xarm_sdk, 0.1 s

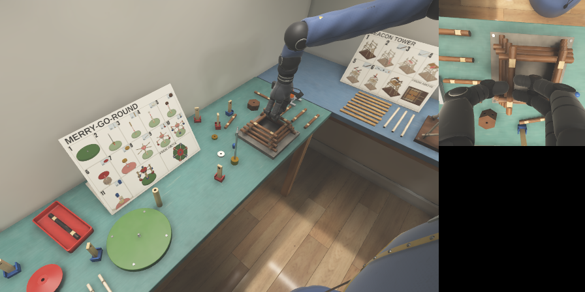R 772 -216 89, 0 0 -100, -23 97 0, 7, tips 0 -17 159, 15 12 161, -15 12 160. Base. Camera 206 468 783, 57 -39 -72, -55 -84 1
arm.set_servo_cartesian([772.4, -216.1, 89.3, 179.9, -0.1, -166.9])
arm.set_gripper_position(36)
arm.move_thumb(0.0, -17.1, 159.1)
arm.move_index(15.2, 11.9, 160.5)
arm.move_middle(-15.2, 12.0, 160.4)
base.move(0.0, 0.0, 0.0)

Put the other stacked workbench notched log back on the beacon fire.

arm.set_servo_cartesian([772.7, -216.4, 79.7, 179.9, -0.1, -167.0])
arm.set_gripper_position(0)
arm.move_thumb(0.0, -10.3, 155.9)
arm.move_index(15.2, 6.9, 158.2)
arm.move_middle(-15.2, 6.9, 158.0)
base.move(0.0, -0.1, 0.0)
